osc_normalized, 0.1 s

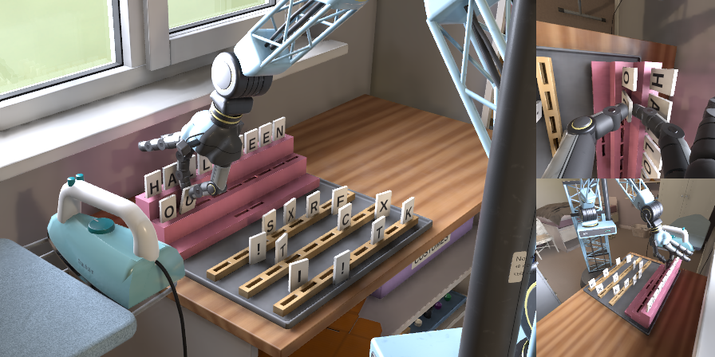R 759 398 123, 27 30 -92, 74 55 40, 1, tips 0 -7 175, 30 127 155, 0 18 180, -30 127 155. Camera -621 545 823, 88 -19 -44, -20 -98 2

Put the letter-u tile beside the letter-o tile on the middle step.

[0.001, 0.011, -0.012, -0.030, 0.006, -0.014, 1.00, 0.000, 0.000, 0.000, 0.000, 0.000, 0.000, 0.000, 0.000, 0.000, 0.000, 0.000, 0.000]
